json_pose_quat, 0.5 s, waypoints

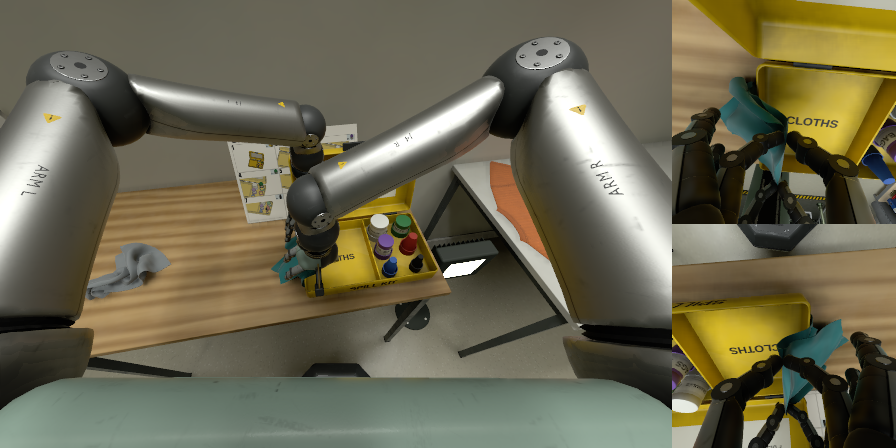R 412 50 116, 23 7 -97, -18 98 3, 0, tips 0 -10 144, 23 80 144, 0 6 145, -23 80 144. L 523 66 119, -15 0 -99, 17 -98 -2, 0, tips 0 12 144, 23 -78 145, 0 -7 145, -23 -78 145. Base. Head 0 52. Camera 131 1 648, 61 0 -79, 0 -100 0
{"right": {"position": [0.412, 0.050, 0.116], "rotation": [0.120, -0.086, 0.989, 0.024], "gripper": 0.000, "thumb": [0.000, -0.010, 0.144], "index": [0.023, 0.080, 0.144], "middle": [0.000, 0.006, 0.145], "ring": [-0.023, 0.080, 0.144]}, "left": {"position": [0.523, 0.066, 0.119], "rotation": [0.005, -0.993, -0.088, 0.075], "gripper": 0.000, "thumb": [0.000, 0.012, 0.144], "index": [0.023, -0.078, 0.145], "middle": [0.000, -0.007, 0.145], "ring": [-0.023, -0.078, 0.145]}, "base": [0.000, 0.000, 0.000], "head": [0.002, 0.906]}

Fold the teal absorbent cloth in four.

{"right": {"position": [0.428, -0.014, 0.077], "rotation": [0.124, -0.088, 0.988, 0.023], "thumb": [0.000, -0.008, 0.143], "middle": [0.000, 0.001, 0.143]}, "left": {"position": [0.540, 0.001, 0.081], "rotation": [0.005, -0.994, -0.085, 0.070], "thumb": [0.000, 0.001, 0.139], "middle": [0.000, 0.009, 0.137]}, "base": [0.000, 0.001, 0.000]}
